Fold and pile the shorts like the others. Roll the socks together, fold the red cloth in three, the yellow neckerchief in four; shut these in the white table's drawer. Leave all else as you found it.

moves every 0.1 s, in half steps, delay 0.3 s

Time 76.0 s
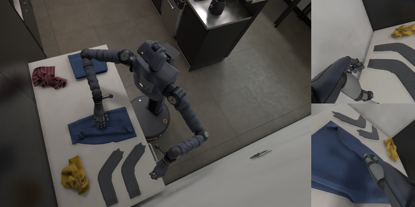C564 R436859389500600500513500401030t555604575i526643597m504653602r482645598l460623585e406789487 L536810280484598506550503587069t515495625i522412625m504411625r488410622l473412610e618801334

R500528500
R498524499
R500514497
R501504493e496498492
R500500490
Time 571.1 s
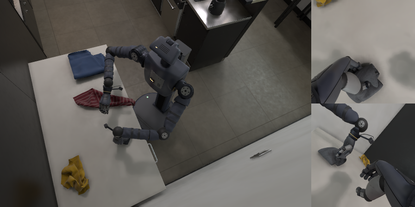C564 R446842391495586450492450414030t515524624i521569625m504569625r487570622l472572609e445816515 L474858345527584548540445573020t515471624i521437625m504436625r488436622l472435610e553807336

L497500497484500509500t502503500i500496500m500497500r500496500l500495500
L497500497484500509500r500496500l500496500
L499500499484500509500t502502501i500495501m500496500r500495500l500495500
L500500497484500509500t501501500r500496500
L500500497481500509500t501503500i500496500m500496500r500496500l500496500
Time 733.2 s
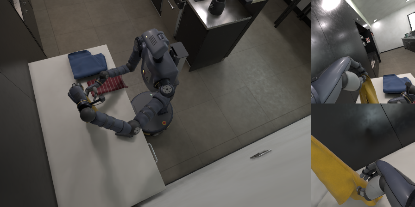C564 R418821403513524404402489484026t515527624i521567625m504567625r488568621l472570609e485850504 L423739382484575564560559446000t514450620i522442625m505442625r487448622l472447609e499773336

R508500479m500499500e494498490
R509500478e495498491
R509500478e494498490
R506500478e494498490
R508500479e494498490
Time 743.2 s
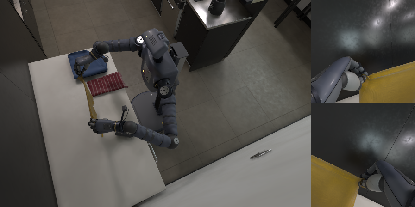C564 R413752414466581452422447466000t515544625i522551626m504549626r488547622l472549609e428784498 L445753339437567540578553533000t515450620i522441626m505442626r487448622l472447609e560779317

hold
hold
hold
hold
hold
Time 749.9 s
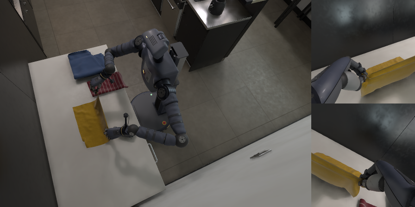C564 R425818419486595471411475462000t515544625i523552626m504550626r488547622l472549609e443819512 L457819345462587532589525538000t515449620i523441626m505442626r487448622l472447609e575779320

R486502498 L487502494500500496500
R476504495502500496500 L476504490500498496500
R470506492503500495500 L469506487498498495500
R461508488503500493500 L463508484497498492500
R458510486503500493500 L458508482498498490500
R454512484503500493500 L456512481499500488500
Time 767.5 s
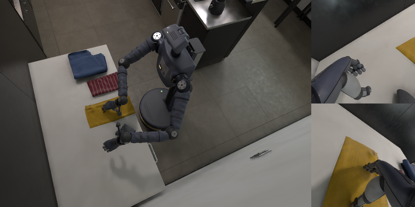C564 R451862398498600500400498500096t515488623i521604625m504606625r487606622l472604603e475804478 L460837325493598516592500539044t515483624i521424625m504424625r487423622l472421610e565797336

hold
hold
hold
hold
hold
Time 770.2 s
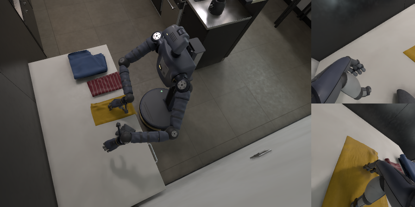C564 R463862403499600500400499500096t515489623i521604625m504606625r487606622l472604603e475807482 L460837325493598516592500539044t515483624i521424625m504424625r487423622l472421610e565797336

R502490501t500502500m500495502 L510498516499500506500t500501500r500499500l500499500
R500480500t500502500e492484498 L518496527497500510500
R500470500t500500501i500499500m500499499r500499500 L524496534498500513500t500502500i500499500m500499500r500498500l500498500
R500464500m500502499 L528496542497500516500i500499500r500499500
R499462502t500500501i500499500m500501499r500498500l500499501 L534496550498500519500t500502500i500498500m500498500r500498500l500498500
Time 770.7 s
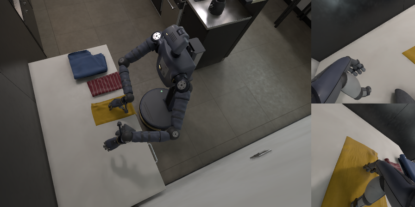C564 R463861403499600500400499500096t515491623i521604625m504602627r487606622l472604603e474806482 L462837328489598515592504539046t515483624i521423625m504423625r487422622l472420610e570797335

R503464508496496503500 L536498555497500521500
R505468518495492506500t500503501i500502500m500498500r500498500l500498501 L536498555497500521500t501502500i500498500m500498500r500498500l500498500
R508472530489488513500t500509502m500499500 L537498558497502521500
R509472542486486515500t500503500m500498499r500498500 L537498558499502521500t500502500i500498500m500498500r500498500
R513474551482482518500t500506501i500499500m500498500r500498500l500499501 L535498557498502523500
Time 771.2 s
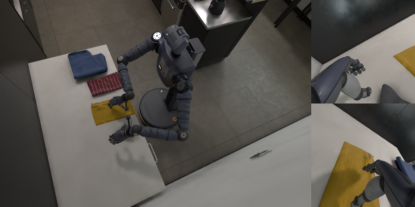C564 R463852404498600498400498498095t515490624i521599626m504602626r487603622l472602603e472803483 L469836340474596512590519539050t514485624i521421625m504421625r487420622l472418610e582797334

R516478554481480522500t500515502i499493502m500495500r500497500l500498501e476494577 L533500556496502522500t500502500i500498500m500498500r500498500l500498500
R519482553478480523500t500502500i500499500m500498500e483496578 L534500554497502521500
R517484552478480523500t500508501i500496501m500497500r500497500l500498501e488496576 L533500551497504521500t500502500i500498500m500498500r500498500
R519490549481482522500t500492498i500502499m500499500 L532500549496504522500
R520496543482484523500t500494498i500504498r500498500l499500500 L532502549496502522500t500502500i500498500m500498500l500499500
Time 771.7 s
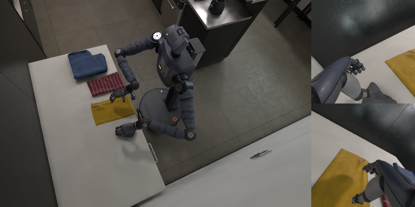C564 R466845415482597482403479485079t515504626i521597627m504598625r487600622l473599605e466802500 L478835355455589510585539537054t515488624i521419625m504418625r487418622l472415610e596798335

R521500535483486521500i500506498m500499500 L531504546496502522500
R521502530483488521500t500498499r500498500 L529504545496504522500t500502500i500498500r500499500l500498500e536532526
R520504527483490521500m500499500 L528506542495504520500
R519504525485490522500t500501500i500506498m500498500r500498500l500501500 L528508542495504520500m500499500r500498500
R519504525485490522500t500512501i500504499m500497500e506508525 L529510541496504522500t500501500
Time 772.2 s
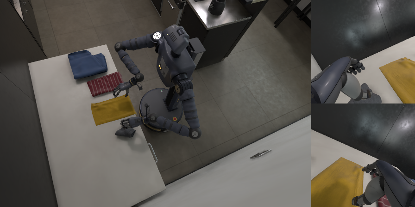C564 R470842426467586462413457476083t515498624i521595627m504596625r487597622l472595607e465802517 L486835367438578508576556533059t515490624i521416625m504416625r487416622l472414610e607803339

R521504526484490524500t500502500i500506498m500498500r500498500e507508523 L529510541496504522500t500501500i500499500m500498500r500498500l501499500
R520504523486490524500i500498498r500499500e508512521 L528512538494504522500t500501500
R520506523487490523500t500506500i500502500m500497500r500499500l500499501e510514520 L525512536494504522500t500502500i500498500m500498500l500499500
R516506519488490521500t500499500i501504499m500499500r500499500l500499500e510516520 L521512530495502520500
R514504513490492517500i501500499e512518521 L517508526497502516500
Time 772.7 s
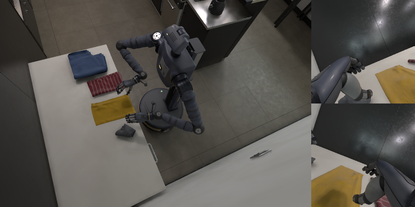C564 R476843433454570445428434476078t515502625i520597627m504594625r487594622l472596607e467806526 L494837379423564508563573527062t515492624i521414625m504414625r487413622l473411609e622819356

R512504512493494514500i500496499e516522521 L514508522496504513500
R513504511494496513500t500501500i500499500m500499500r500499500l499502499e515520520 L512510517495502511500t500501500i500499500r500499500l500499500
R511504510494496513500t500512500i500501501m500496500e514520518 L513512515496500509500e477564720
R511502510494496513500t499500500i500499500m499500500e515516516 L514512518497502510500e462536686
R509502509494496513500t500508500i500493500m500498500e515516516 L514512518497502510500
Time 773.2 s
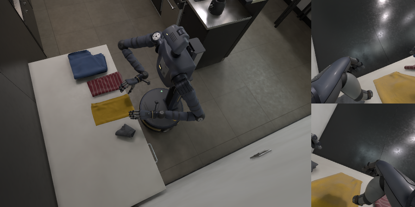C564 R480844436448557437441422478077t515502625i521596626m504592625r488593622l473591608e470811531 L498839386415552507553582522065t515493624i521413625m503413625r487413622l472411609e630838396

R514506509493494514500t500494500i500497499m500501500r500499500l499503499e514516513 L515512520496502513500t500501500i500499500m501498500r500499500l500498499
R518506509490494520500i500500499e515518511 L519514525494504517500e482496574
R523508511491494524500i500499499e523526513 L522518528494504522500t500502500i500499500m500498500r500498500l500497499e486490562
R528514511490496526500e532536513 L526522530491502523500e488488552
R525516508490496520500e529534509 L522520524492500521500e501492525
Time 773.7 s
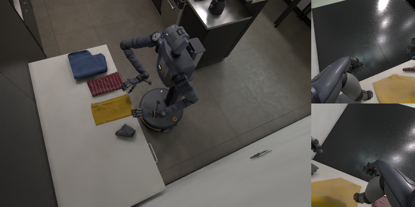C564 R483844438444547432452415480070t515507625i521592626m504590625r488592622l473591608e473815535 L501842390411544507545587519067t515494624i521412625m504412625r487412622l473412609e623842427

R514508502495498511500l500501500e515518505 L513510511e523496475
L502502501498500504500e537496440
Le538496430
L500502500e532494433
Le528494436
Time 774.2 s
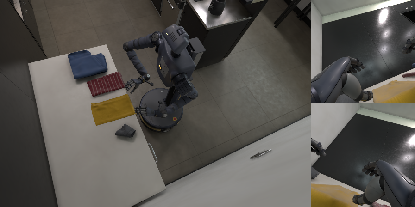C564 R488846440440533427467407485073t515503625i521591625m504591625r488592622l472593608e479822537 L506845396405530505531594513069t515496624i521411625m504411625r487410622l473409608e623840435

Le523492438
Le518492440
Le514490443
Le511490445
R505508503497500507500 L505508507497500505500t500501500i500499500m500499500r500499500l500499500e506494465
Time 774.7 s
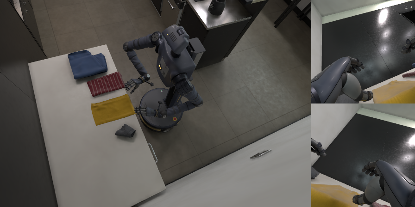C564 R488846440440533427467407485074t515503625i521591625m504591625r488592622l472593608e479822537 L506846396405530505531594513069t515496624i521411625m504411625r487410622l473409608e632838418

R520522505491500518500 L516522517493500514500e498502499
R529532505488502525500e536544490 L523534522491500523500i500498500m500498500r501498500e489510523
R528538502487502527500e547550494 L522538524490500526500t500501500m500499500l500499500
R522542500488502525500e548548492 L516542523488500525500t500502500i500498500m500499500l500499500
R515544496491500524500e545542489 L507544519489500523500r500499500
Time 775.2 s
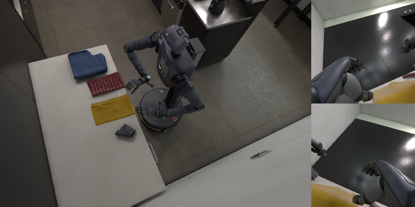C564 R491849441436522426478403490074t515503625i521591625m504591625r488592622l472593608e483827535 L509849398402522504522597510071t515496624i521410625m504410625r487409622l472408608e633837409

R510548494491500523500t500499500i500501500m500501500e540536481 L502550514491500523500m500499500l500499500e455526492
R507556495490500520500e539534470 L498556513492502521500e450528474
R505558494491500518500r500501500l500501500e543536470 L497558510492502516500m500499500e449526473
R503554493495500515500e547534476 L497552507493500514500e450524478
R503544495497500512500e539526479 L497544507495500511500e456518481
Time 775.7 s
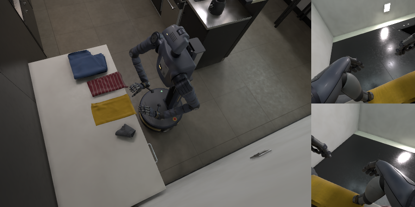C564 R495860440433502425498400499074t515502625i521591625m504591625r488592622l472593608e493836533 L511860403400502503502600501074t515498625i521409625m504409625r488408622l472407608e625842412

R502534496497500507500 L497534505497500507500e464514483
R502520496 L499522502498500504500
R501510498
hold
hold
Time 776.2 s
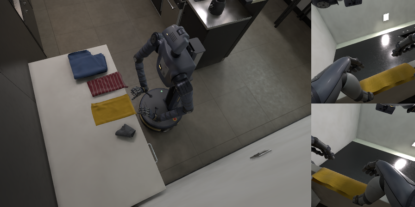C564 R496871439434490426509401504075t515502625i521592625m504592625r488593622l472593608e503844525 L510871404400491503491599496075t515498625i521408625m504408625r488408622l473408608e613848406

hold
R497500496501500503500i500501500m500501500 L496502500499500502500t500501500i500499500r500499500l500498499
R495502493500500504500 L492502498498500504500
R489504490497500505500 L486504498497500505500
R486504487497500505500t500499500r500501500l500502499 L482506496497500505500m500499500r500499500l499497499
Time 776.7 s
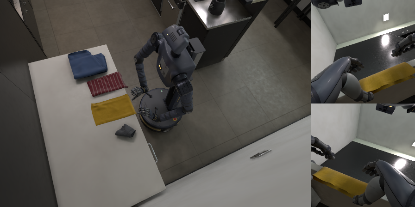C564 R496872439434491426509401504075t515502625i521592625m504592625r488593622l472593608e504844524 L510872404400491503491599496075t515498625i521408625m504408625r488408622l473408608e612848406

R481504484497500507500 L478504496497500507500
R476504484497500507500 L475504492497500507500
R475502483497500507500 L471504491497500507500
R473502487497502507500t500498500 L470502488497500507500
R473500487497500505500t500500499 L472500489497500505500
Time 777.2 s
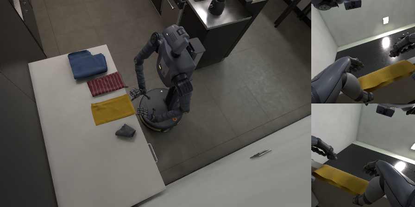C564 R492873435435485426515401506077t515501625i521593625m504593625r488594622l473592608e504845520 L506873404401485503485599493076t515499625i521408625m504407625r488407622l472406607e605850405

R474500490498500504500t500503500i500498500m500498500r500498500l500501500e507504490 L474498490498500504500i499501500r500502500l500502501
R484496492t501508501i500495501m500497500e507504499 L483498494t501494500i499504500m500502500
R495496497t500503500i500497500m500497500r500498500l500498501 L493496497499500502500t500497500i500504500m500503500r500503500l500503501
R498492499t500507500i500496500r500496500 L498492499t500498500i500502500m500501500r500504500l500503501
R498492499t501519499i500491500m500495500r500494500l500495501 L500490500t500486500i500508500m500505500r500506500l500504501
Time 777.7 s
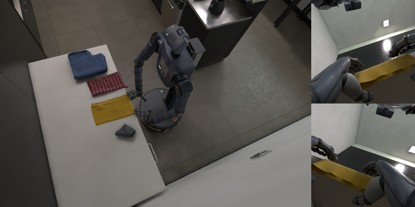C564 R485873432435480426520402509075t515502624i521591625m504592625r488593622l473593608e505845514 L498873401402480504480598491076t515499625i521408625m504407625r488407622l472406608e595852403

R500490500t500502500i500497500 L500490500t500498500i500503500m500503500r500503500
R502490501t500509499i500493500m500494500r500492500l500493500 L500490500t500497500i500504500m500505500r500505500l500505500
R504494502t499494500i500500499r500497500l500498500 L502494501t500501500m500505500l500503500
R505496503t500499500i500497500m500496500r500497500l500497500 L508498502t500491499i500505500m500502500r500506500l500505500
R516498508m500497500r500498500 L517498506t500499500i500503500m500503500r500503500l500503500
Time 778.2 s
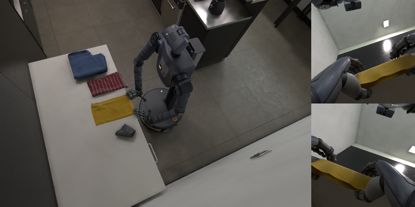C564 R485870432435480426520402509055t515514625i521583626m504585625r488585622l473586609e504845516 L498870401402480504479597491061t515490625i521416625m504413625r488414622l472413609e596852403

R527498513t500503500i500496500m500496500r500496500l500496500 L528498511t500496500i500503500m500503500r500506500l500505500
R529498514t500505500i500498500m500499500r500494500l500495500 L527498513t501483497i500511499m500508499r500506500l500505500
R524498509t501517497i500492499m500496499r500494500l500495500 L523496511501500498500t500496500i500505500m500505500e525494494
R517496506501500498500t500501500i500499500m500498500l500496500 L518494509t500499500i500503500m500505500
R515492505502500496500t501511498i500492499m500494499r500495500l500495500 L515492505502502496500t500499500i500502500m500501500r500505500l500505500
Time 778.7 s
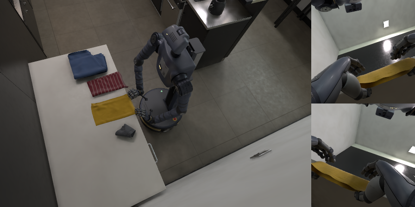C564 R490870434435480427520402509049t515516625i521578625m504580625r488579622l473580609e504845519 L503870403402480504479597491046t515482624i521422625m504419625r488422622l472420609e601851404

R511490505502500496500t499496501i500499500m500498500r500498500l500498500 L512492503503500495500t501485497i500508499m500503499
R509492504502500496500t500503500i500498500r500497500l500497500 L509492504503500495500t500499500i500501500m500501500
R505494503502500496500t500511498i500494499m500497500r500497500l500497500 L505492503t500494499i500504500m500504500r500504500l500504500
R502496501t500501500i500500501m500500501 L502494501501500498500t499508502i500497501m500503501r500499500l500499500
R500496500501500498500t500495501m500498501r500501500l500501500
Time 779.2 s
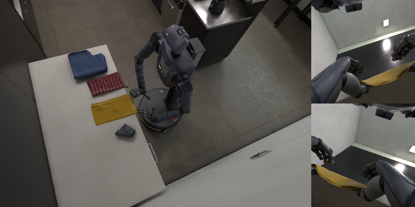C564 R493868435435482426518402508035t516524624i521572625m504575625r488573622l473575609e504845522 L506868404401483504483598492029t516471623i521430625m504424624r488428622l472426609e606850403

R500498500
Ri500501500m500498500
Rl500501500
hold
Rt500502500i500498500m500499500r500499500l500499500 Lt500498500i500501500m500501500r500501500l500501500
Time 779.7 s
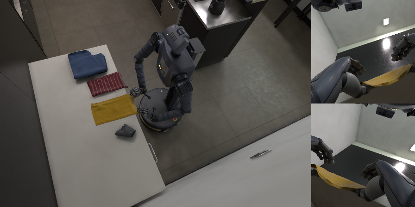C564 R494867435434485426516401507036t515522625i521572626m504573626r488573622l473574609e504844524 L507867404401484504484598493036t515478625i521428626m504428625r488428622l472425609e609849403

R500500500501500498500t500504499i500497499r500493500l500494500 L500500500501500498500t501496500i500502500r500506500l500506500
R500498500502500496500t500509498i500495499m500497499 L502498501503500495500t501490498i500505499m500503499
R500498500503500493500t500503500i500498500m500499500l500495500 L502498501503500493500t500496499i500502499m500501499r500505500l500505500
R500498500503500493500t501512497i500494499m500496499 L502498501503500493500t501488497i500507499m500504499r500503500l500503500
R499498502503500495500t500500501i500498500m500496500 L500498500503500495500t500501501i500502501m500503501r500501500l500501500
R500498500503500495500t500506498i500496499m500497499r500498500l500498500 L500498500503500495500t500501501i500502501m500503501l500501500
R500498500503500495500t501514496i500492498m500495499r500497500l500497500 L500498500503500495500t499502502i500502501m500504501r500502500l500502500
